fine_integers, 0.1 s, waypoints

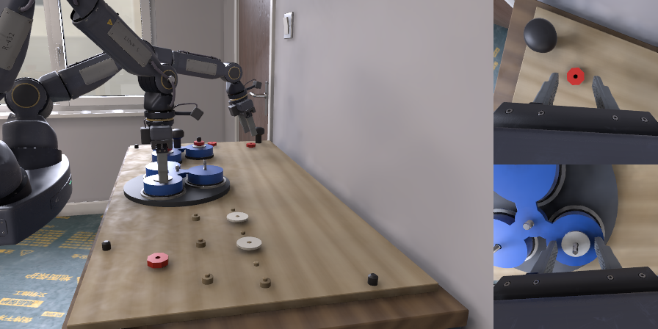R 429 -108 74, 0 0 -100, 5 -100 0, 58. L 738 376 78, 33 9 -94, 25 -97 0, 53. Base. Camera 448 -1061 358, 18 95 -27, 98 -19 0
42894,-10787,7414,31401,807,-30,5790,73835,37585,7754,-30257,-3826,-5302,5271,0,0,0

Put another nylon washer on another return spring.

43485,-11997,10128,31391,628,-19,6390,73858,37587,7746,-30337,-3683,-5273,5271,-33,-3,-2
